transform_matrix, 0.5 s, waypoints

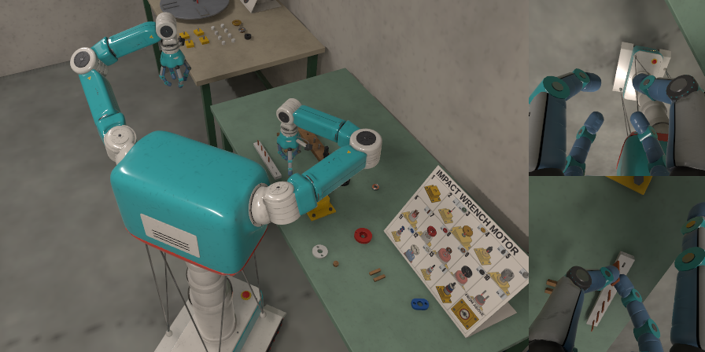R 403 -143 125, 1 0 -100, -47 88 0, 0, tips 0 -6 122, 81 0 120, 0 5 123, -77 0 122. L 401 299 331, 0 -1 -100, 82 -57 1, 43, tips 0 28 123, 28 0 123, 0 -28 123, -29 0 123. Base. Camera -716 -614 1329, 61 31 -73, 44 -90 -2
right matrix: -0.885 -0.466 0.007 0.403 -0.466 0.885 0.000 -0.143 -0.007 -0.004 -1.000 0.125; gripper: 0.000; thumb: 0.000 -0.006 0.122; index: 0.081 0.000 0.120; middle: 0.000 0.005 0.123; ring: -0.077 0.000 0.122
left matrix: 0.567 0.824 0.002 0.401 0.824 -0.567 -0.008 0.299 -0.006 0.006 -1.000 0.331; gripper: 0.043; thumb: 0.000 0.028 0.123; index: 0.028 0.000 0.123; middle: 0.000 -0.028 0.123; ring: -0.029 0.000 0.123
base: 0.000 0.000 0.000

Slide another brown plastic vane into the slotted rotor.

right matrix: -0.999 0.045 0.000 0.365 0.045 0.999 -0.001 -0.251 0.000 -0.001 -1.000 0.164; thumb: 0.000 0.002 0.118; index: 0.083 0.000 0.118; middle: 0.000 -0.008 0.115; ring: -0.076 0.000 0.122
left matrix: 0.567 0.824 0.002 0.401 0.824 -0.567 -0.008 0.299 -0.005 0.006 -1.000 0.331; gripper: 0.044; thumb: 0.000 0.029 0.123; index: 0.029 0.000 0.123; middle: 0.000 -0.029 0.123; ring: -0.029 0.000 0.124
